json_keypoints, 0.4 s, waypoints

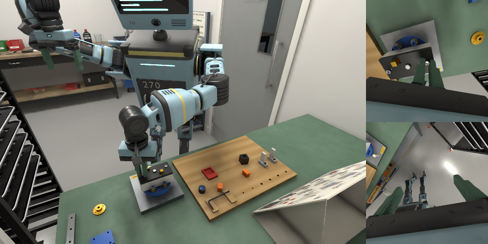R 410 -258 410, 0 0 -100, 0 -100 0, 110. L 584 70 115, -1 0 -100, 17 -99 0, 9. Base. Camera 1008 296 603, -83 -17 -53, -19 98 0
{"right": {"points": [409.3, -257.7, 529.6, 409.6, -192.5, 409.7, 409.7, -322.5, 409.5]}, "left": {"points": [584.7, 69.9, 234.9, 586.0, 55.2, 114.9, 581.2, 84.0, 114.9]}, "base": [0.0, 0.0, 0.000]}

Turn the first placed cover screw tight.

{"right": {"points": [409.4, -257.4, 529.8, 409.7, -192.2, 409.9, 409.7, -322.2, 409.8]}, "left": {"points": [584.5, 70.8, 241.3, 587.1, 49.3, 121.3, 579.9, 91.9, 121.3]}, "base": [0.1, 0.0, 0.000]}
